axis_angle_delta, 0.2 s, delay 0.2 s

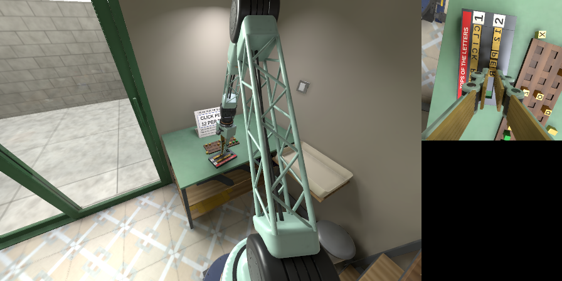R 699 -274 62, 0 0 -100, 99 13 0, 13. Base. Camera 56 171 804, 68 -35 -64, -46 -89 0

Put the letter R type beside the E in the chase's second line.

position: 0.0 0.0 -0.9; gripper: 0.0
base: 0.0 0.0 0.0
